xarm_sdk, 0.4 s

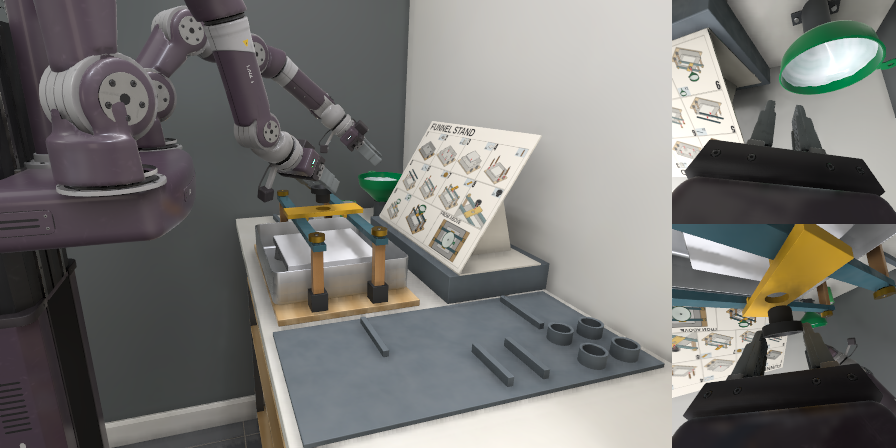R 413 96 213, 65 51 -57, -62 79 0, 50. L 654 404 213, 71 -14 -69, 36 91 20, 26. Base. Camera 192 -804 406, 26 92 -30, 96 -27 -1
right.set_servo_cartesian([412.7, 95.8, 212.6, -179.8, 55.3, -141.6])
right.set_gripper_position(456)
left.set_servo_cartesian([654.5, 403.5, 213.1, 164.2, 44.0, 147.1])
left.set_gripper_position(236)
base.move(0.0, 0.0, 0.0)

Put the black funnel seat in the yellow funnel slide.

right.set_servo_cartesian([412.9, 97.0, 196.0, -179.8, 55.3, -141.6])
right.set_gripper_position(366)
left.set_servo_cartesian([654.6, 403.5, 213.1, 164.2, 44.0, 147.0])
base.move(0.0, -0.1, 0.0)
